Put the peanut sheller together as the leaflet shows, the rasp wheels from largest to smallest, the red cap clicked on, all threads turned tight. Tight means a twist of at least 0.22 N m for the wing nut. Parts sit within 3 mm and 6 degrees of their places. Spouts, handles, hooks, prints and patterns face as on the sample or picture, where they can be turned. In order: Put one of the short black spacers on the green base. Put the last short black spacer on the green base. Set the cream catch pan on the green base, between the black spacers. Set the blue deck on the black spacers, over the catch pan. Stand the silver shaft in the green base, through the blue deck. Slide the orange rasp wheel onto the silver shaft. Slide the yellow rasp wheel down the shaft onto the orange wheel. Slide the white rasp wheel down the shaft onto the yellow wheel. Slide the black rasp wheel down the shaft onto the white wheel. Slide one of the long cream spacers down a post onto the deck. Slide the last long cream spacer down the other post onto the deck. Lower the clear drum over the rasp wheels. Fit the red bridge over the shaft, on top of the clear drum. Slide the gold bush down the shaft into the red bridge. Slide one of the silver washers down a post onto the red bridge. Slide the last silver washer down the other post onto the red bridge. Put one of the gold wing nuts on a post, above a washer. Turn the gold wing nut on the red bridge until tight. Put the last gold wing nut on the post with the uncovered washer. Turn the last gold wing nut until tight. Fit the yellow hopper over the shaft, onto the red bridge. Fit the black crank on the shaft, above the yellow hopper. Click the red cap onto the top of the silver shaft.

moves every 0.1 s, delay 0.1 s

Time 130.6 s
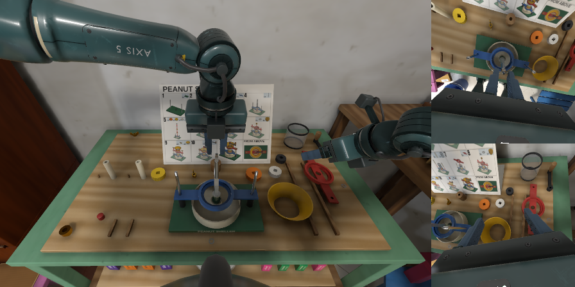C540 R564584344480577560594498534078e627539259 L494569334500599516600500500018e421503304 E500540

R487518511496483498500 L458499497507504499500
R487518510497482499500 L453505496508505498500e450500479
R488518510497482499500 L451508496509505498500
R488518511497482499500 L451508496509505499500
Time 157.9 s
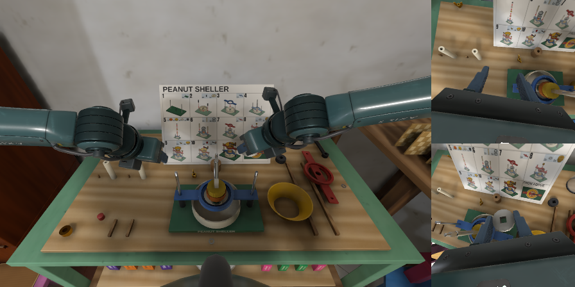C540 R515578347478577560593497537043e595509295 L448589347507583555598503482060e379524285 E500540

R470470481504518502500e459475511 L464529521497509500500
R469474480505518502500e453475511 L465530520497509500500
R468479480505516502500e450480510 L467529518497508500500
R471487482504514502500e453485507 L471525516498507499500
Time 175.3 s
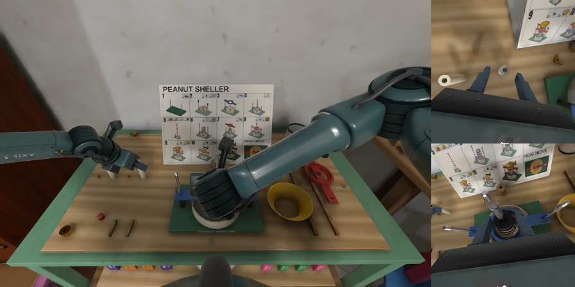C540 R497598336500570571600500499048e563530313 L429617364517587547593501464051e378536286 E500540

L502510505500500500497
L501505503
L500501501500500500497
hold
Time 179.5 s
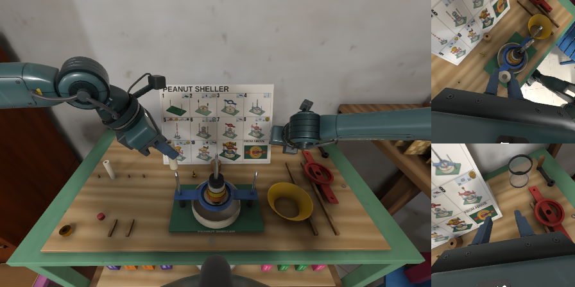C540 R557598375517573566597500475048e602529296 L470574334543587525548501413018e381518286 E500540

R533512541499505500500
R533511541500505500500
R532511541500504500500
R529510538500504500500e483509512
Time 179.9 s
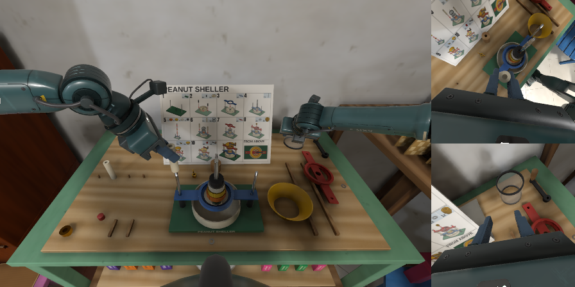C540 R572603393522574563595499469048e598535300 L470576334544587525548501412018e381518286 E500540

R525509533501504500500
R519507526501503500500
R514505518500502500500
R506502510
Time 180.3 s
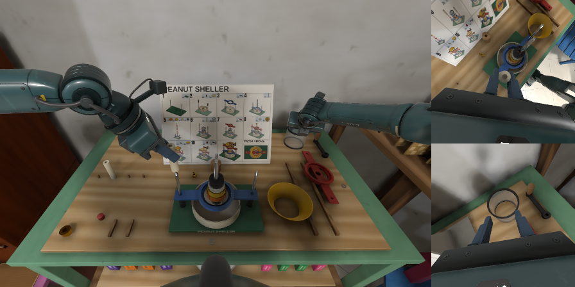C540 R581606404525574562593499464048e591539304 L470575334544587525548501412018e381518286 E500540

R501501503
hold
hold
hold
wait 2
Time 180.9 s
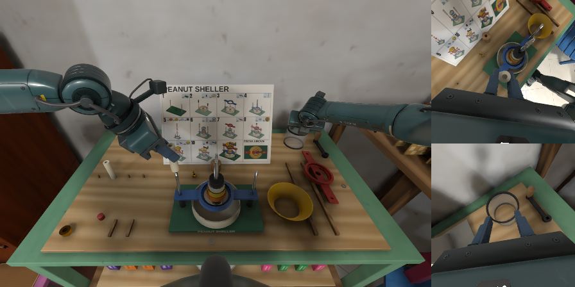C540 R582606405525574562593499464048e590539304 L470575334544587525548501412018e381518286 E500540

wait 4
L500504500
L500509499
L500510499
L500507500500499500500
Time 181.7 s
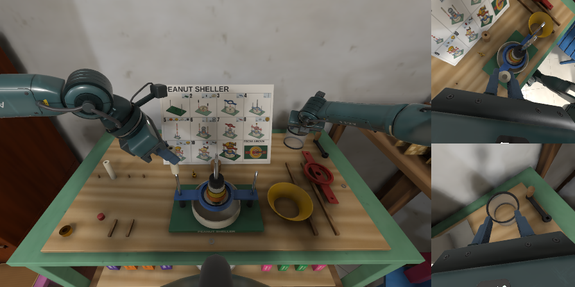C540 R582606405525574562593499464048e590539304 L470578334544587525548501412018e381519286 E500540

L500504500
hold
hold
hold
L500508500
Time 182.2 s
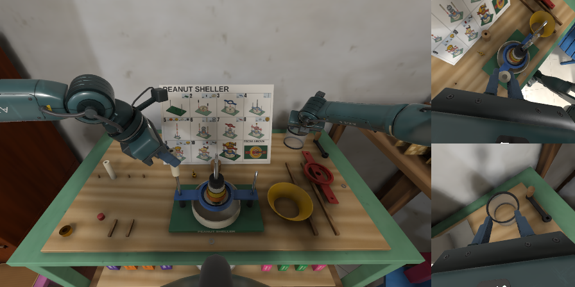C540 R582606405525574562593499464048e590539304 L470579334543587525549501413018e381520286 E500540

L500518500
R500500501 L500530500
L500538500
L500539500e504513508
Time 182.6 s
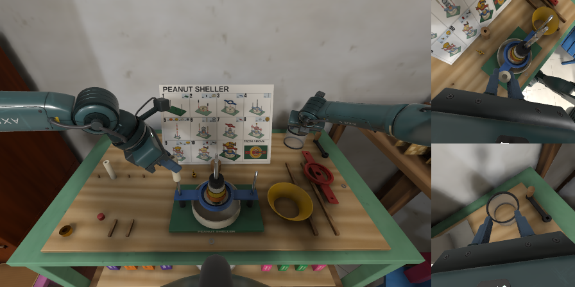C540 R582606405525574562593499464048e590539304 L470587334543587525549501413018e382523288 E500540

L500534500
L499524500
L499514500
L500506500
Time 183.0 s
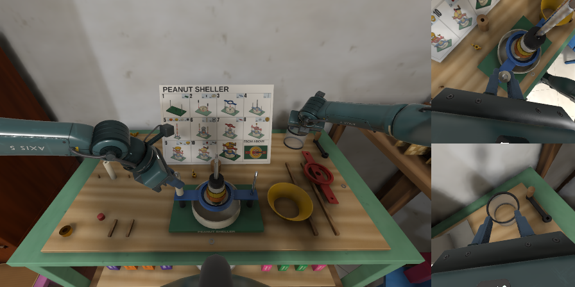C540 R582606405525574562593499464048e590539304 L470602334543587525549501413018e383529291 E500540

hold
hold
L500501500500500500511
hold
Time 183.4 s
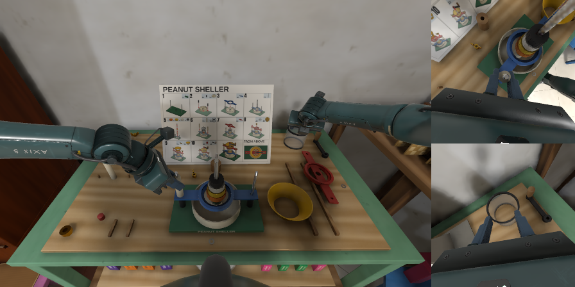C540 R582606405525574562593499464048e590539305 L470603334543587525549501413022e383529291 E500540

hold
hold
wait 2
L497494498
L493487496
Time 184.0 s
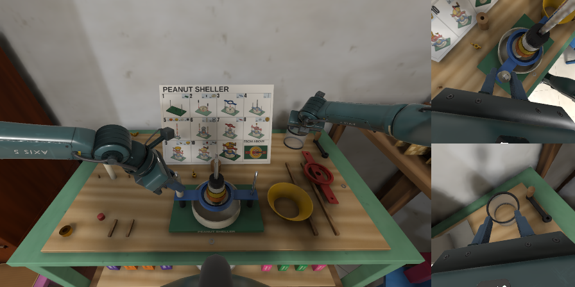C540 R582606405525574562593499464048e590539304 L470603334543587525549501413029e383529290 E500540

L487481496500499500500
L481481498500498501500
L469490506499493501500
L458500515498488501500e484501478
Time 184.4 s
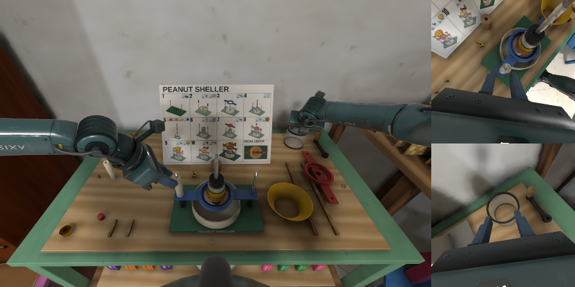C540 R582606405525574562593499464048e590539305 L463595333542587527551501414029e376527283 E500540

L452507519498486501500
L451508520499486502500
L451510519500485502500
L451511520500485501500
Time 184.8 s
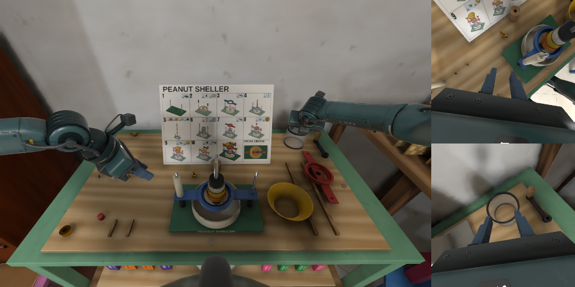C540 R582606405525574562593499464048e590539304 L443598341534588533568501427029e370530274 E500540

L451511520500485500500
L451510520501485500500e494505488
L451510520501486500500e495504490
L452510519501486500500e497502493
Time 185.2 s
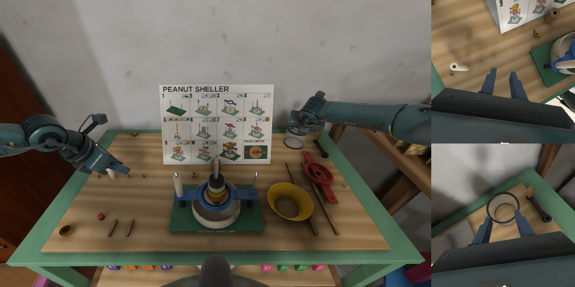C540 R582606405525574562593499464048e590539304 L421603350526588540583501444029e367533268 E500540

L455511518501486500500
L460508517502488500500
L470506512502491499500
L481504508501494499500
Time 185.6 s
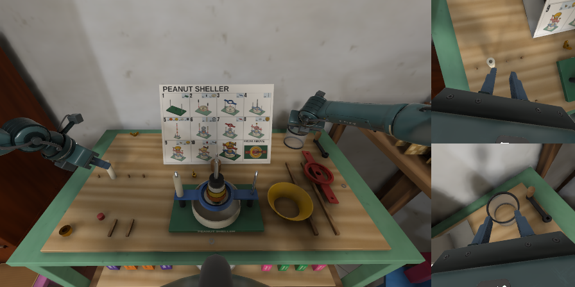C540 R582606405525574562593499464048e590539304 L403607357519587545592501460029e366534266 E500540

L491502504500497500500
hold
L500500500
hold
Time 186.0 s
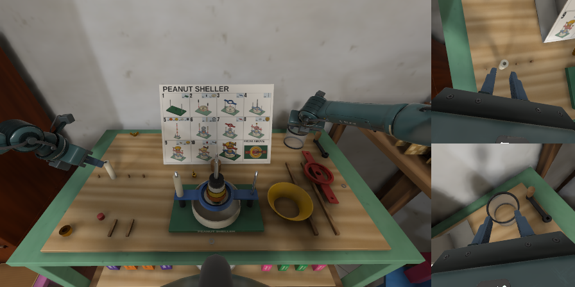C540 R582606405525574562593499464048e590539304 L399607358517587546593501464029e366534266 E500540

hold
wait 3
L501505503500500500507
L502511506
L504517509
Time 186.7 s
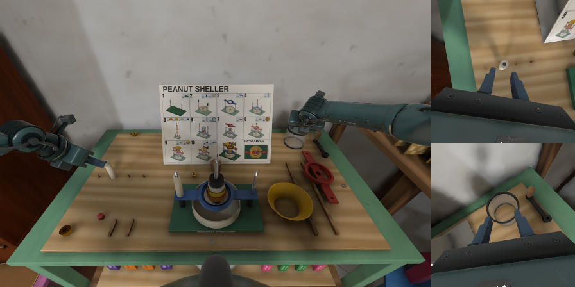C540 R582606405525574562593499464048e590539304 L400610360517587546593501464036e367535268 E500540

L504520510
L504520510
L503517509
L503512507
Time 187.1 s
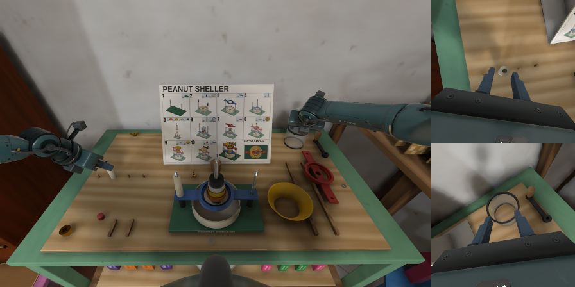C540 R582606405525574562593499464048e590539304 L401618364517587546593501464036e370537275 E500540

L502509505
L501505503
hold
hold
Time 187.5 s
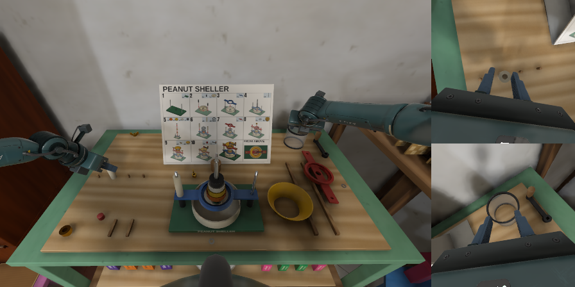C540 R582606405525574562593499464048e590539304 L402620365517587546593501464036e372538277 E500540

hold
L500500500501500500496
hold
hold
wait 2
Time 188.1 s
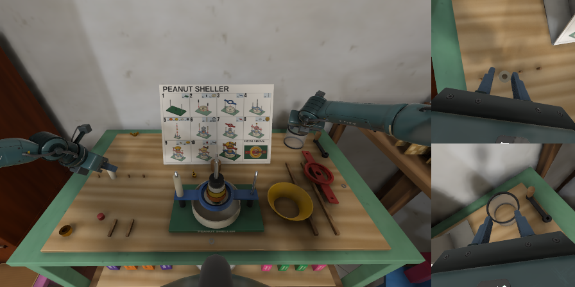C540 R582606405525574562593499464048e590539304 L402620365517586547593501464036e371538277 E500540

L500500500500500500496
L500500500500500500496
L500500500500500500496
L500500500500500500496
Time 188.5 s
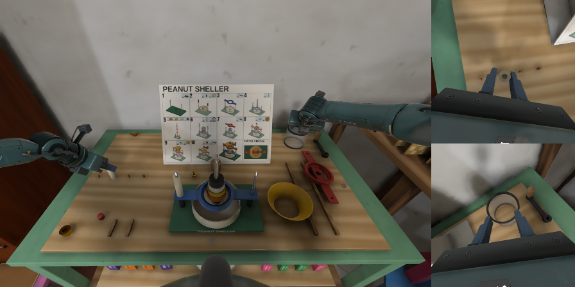C540 R582606405525574562593499464048e590539304 L402620365517586547593501464026e371538277 E500540

L500500500500500500496
L500500500500500500496
L500500500500500500496
L500500500500500500496
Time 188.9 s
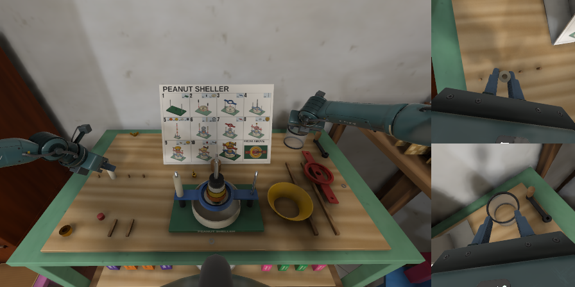C540 R582606405525574562593499464048e590539304 L402620365517586547593501464018e371538277 E500540

L500500500500500500496
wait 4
L499492500
L500483500
L504475499
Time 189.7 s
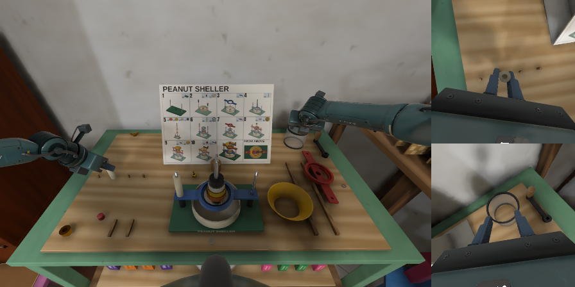C540 R582606405525574562593499464048e590539304 L402618365518586547593501464018e371537275 E500540

L511473498e499486497
L526475496e502485502
L542479494e505488507
L549481493
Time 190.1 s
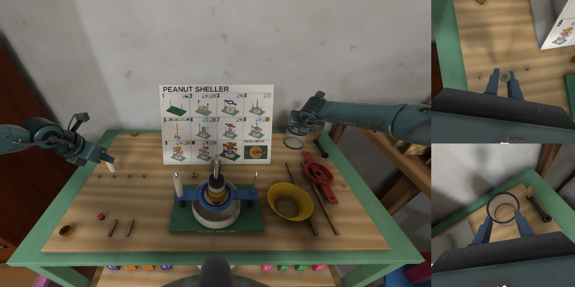C540 R582606405525574562593499464048e590539305 L410607364517586547593501464018e371532276 E500540

L551481493
L550482492
L550482492
L551482492e519487522
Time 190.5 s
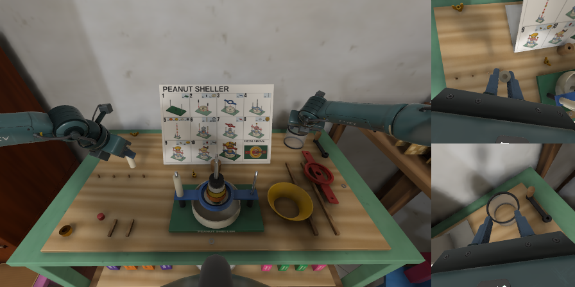C540 R582606405525574562593499464048e590539304 L432599361517586548593501464018e376527283 E500540

L551481492e522485523
L550481492e525485523
L550482492e526486522
L551482491e531486523
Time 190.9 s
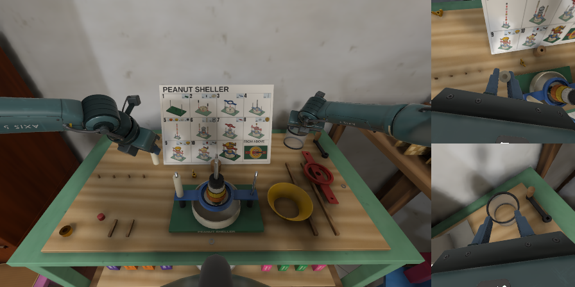C540 R582606405525574562593499464048e590539304 L454591358517586548593501464018e387521293 E500540

L550483490
L550483488
L550484486
L549485484e538486516
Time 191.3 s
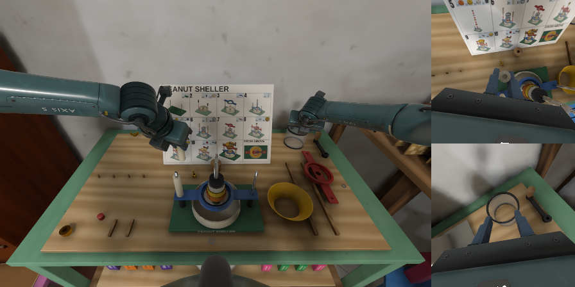C540 R582606405525574562593499464048e590539304 L476583353517586548593501464018e401515301 E500540

L549485483e540485514
L549486482e542487512
L549487481
L549487480
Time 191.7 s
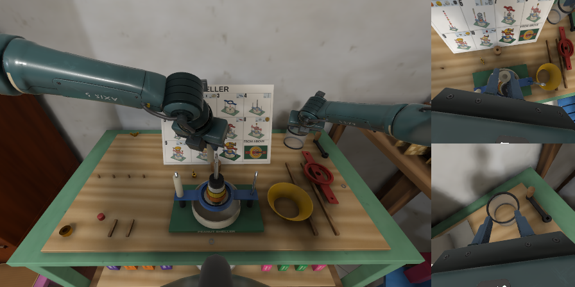C540 R582606405525574562593499464048e590539304 L497577345517586548593501464018e419510307 E500540

L548486481
L546489482
L540494484
L525503490
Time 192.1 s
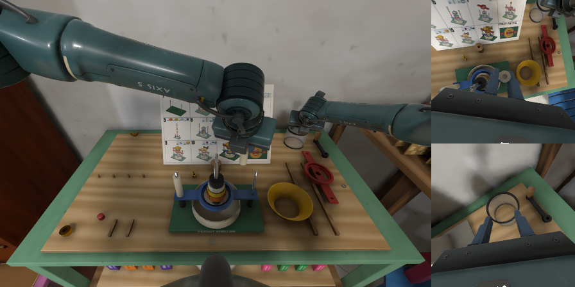C540 R582606405525574562593499464048e590539305 L518572337518586548593501464018e438507308 E500540

L509511496
R499500500 L501510500
L500504500
hold
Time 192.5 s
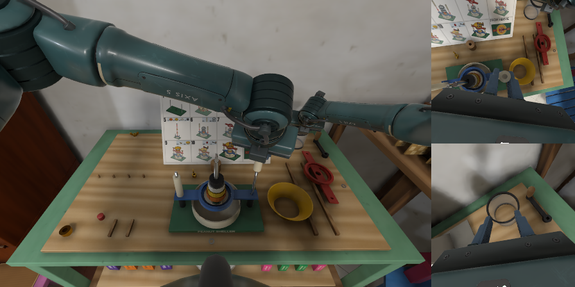C540 R582606405525574562593499464048e590539304 L522575336518586548593501464018e440509309 E500540

hold
hold
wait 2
L500505500e502498499
L500509500500499500500e503500500
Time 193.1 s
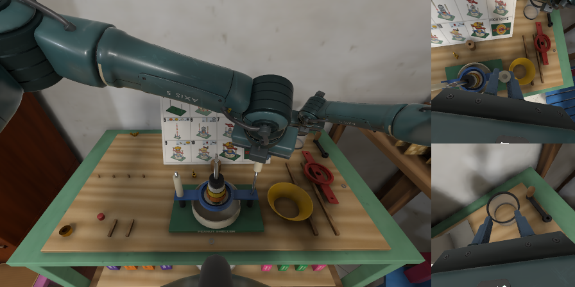C540 R582606405525574562593499464048e590539304 L522576336518586548593500464018e441509309 E500540

L500509500
L500507500
L500504500
hold
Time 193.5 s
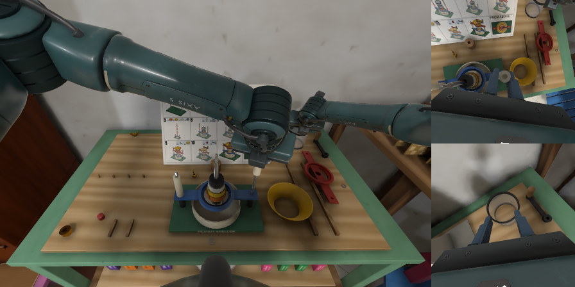C540 R582606405525574562593499464048e590539304 L522579336518586548594501465018e441510309 E500540

hold
hold
L499508500
L499518500
L500530500
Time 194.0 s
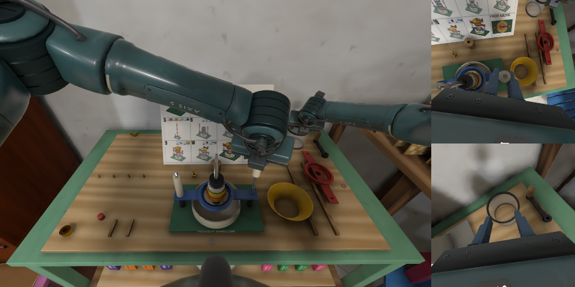C540 R582606405525574562593499464048e590539305 L522583336518586548594501465018e442512310 E500540

L500538500
L500539500
L500534500
L500524500
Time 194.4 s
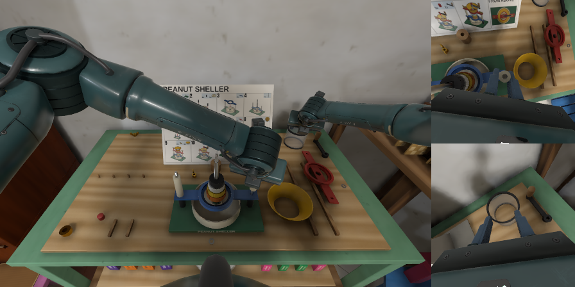C540 R582606405525574562593499464048e590539304 L522599336517586548594501465018e445521312 E500540

L500514500
L500506500
L500502500
hold
hold
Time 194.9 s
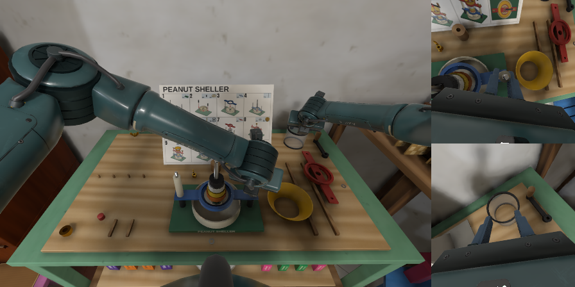C540 R582606405525574562593499464048e590539305 L522602336518586548594501465018e445523313 E500540

L500502500500500500511
hold
hold
hold
hold
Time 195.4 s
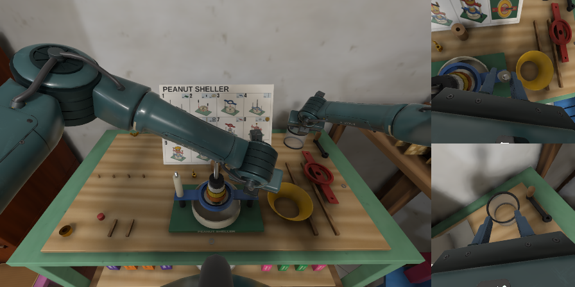C540 R582606405525574562593499464048e590539305 L522603336518586548594501465029e445523313 E500540

hold
R501503502500501500540
R502506505500501500540
R503511509500500500540
R505514512500500500538
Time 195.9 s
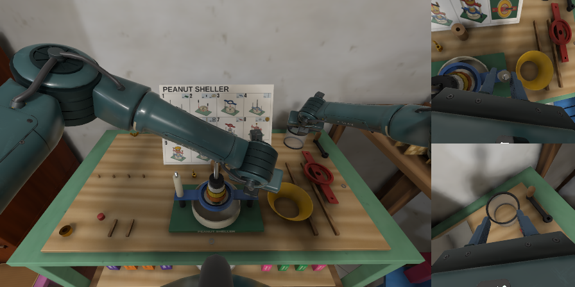C540 R582608406525574562593499463062e589540305 L522603336518586548594501465029e445523313 E500540

R504515512
R504514512
R504512510
R503509508
